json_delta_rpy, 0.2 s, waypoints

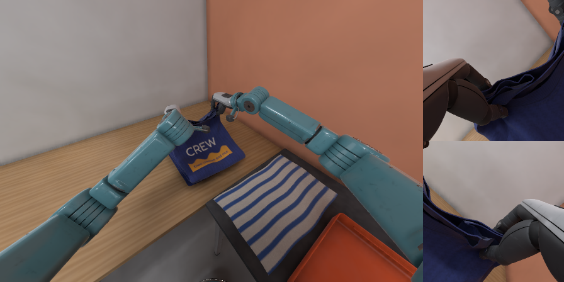R 712 -102 1007, 41 24 -88, 75 45 48, 3, tips 15 33 126, 21 50 126, 7 51 126. L 634 63 1007, 47 11 -88, -85 -20 -48, 3, tips 16 -33 125, 21 -50 126, 7 -51 126. Base. Head -8 42. Camera 164 -12 1334, 73 -10 -67, -14 -99 0

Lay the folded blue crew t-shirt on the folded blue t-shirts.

{"right": {"position": {"x": 6.2, "y": 2.9, "z": -6.2}, "rotation": {"roll": -0.9, "pitch": 1.1, "yaw": 0.0}, "grip": 0.00, "thumb": {"thumb_x": 5.0, "thumb_y": 42.0, "thumb_z": -21.1}, "index": {"index_x": -2.9, "index_y": -25.1, "index_z": -13.3}, "middle": {"middle_x": -2.1, "middle_y": -13.4, "middle_z": -7.9}}, "left": {"position": {"x": 6.1, "y": 3.1, "z": -7.2}, "rotation": {"roll": -0.3, "pitch": 1.6, "yaw": 0.0}, "grip": 0.00, "thumb": {"thumb_x": 4.6, "thumb_y": -40.6, "thumb_z": -20.0}, "index": {"index_x": -3.7, "index_y": 26.0, "index_z": -13.9}, "middle": {"middle_x": -1.6, "middle_y": 13.9, "middle_z": -7.8}}, "base": {"forward": -0.2, "left": -0.1, "turn_left": 0.0}}
